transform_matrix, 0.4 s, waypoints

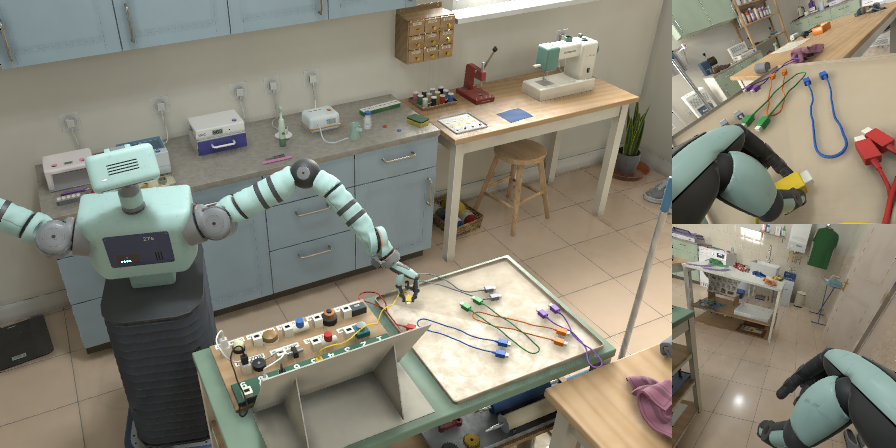R 431 -333 245, 0 50 -86, 100 0 0, 16, tips 12 20 104, 13 59 105, 6 36 62. L 316 776 44, 39 -6 -92, -20 -98 -2, 5, tips 12 -27 104, 13 -52 105, 6 -37 53. Base. Camera 1800 355 1320, -83 12 -55, 16 99 -2
right matrix: 0.002 1.000 0.004 0.431 0.864 -0.003 0.503 -0.333 0.503 0.002 -0.864 0.245; gripper: 0.016; thumb: 0.012 0.020 0.104; index: 0.013 0.059 0.105; middle: 0.006 0.036 0.062
left matrix: 0.899 -0.197 0.390 0.316 -0.188 -0.980 -0.061 0.776 0.395 -0.018 -0.919 0.044; gripper: 0.005; thumb: 0.012 -0.027 0.104; index: 0.013 -0.052 0.105; middle: 0.006 -0.037 0.053
base: 0.000 0.000 0.000

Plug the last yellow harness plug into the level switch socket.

right matrix: 0.002 1.000 0.004 0.430 0.864 -0.003 0.503 -0.333 0.503 0.002 -0.864 0.245; thumb: 0.013 0.020 0.104; index: 0.012 0.060 0.106; middle: 0.006 0.037 0.062
left matrix: 0.901 -0.189 0.390 0.315 -0.181 -0.982 -0.056 0.779 0.394 -0.020 -0.919 0.032; gripper: 0.000; thumb: 0.014 -0.046 0.097; index: 0.016 -0.034 0.098; middle: 0.006 -0.037 0.052
